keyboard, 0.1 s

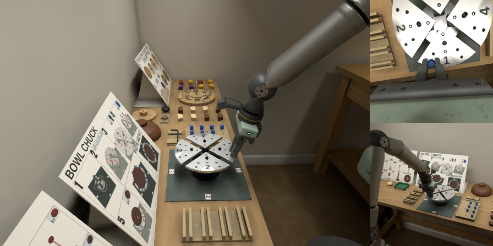R 144 445 590, -26 97 2, 9 0 100, 15. Base. Camera 556, -1 50 87, 100 2 0

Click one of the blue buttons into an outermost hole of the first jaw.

> f2 x14
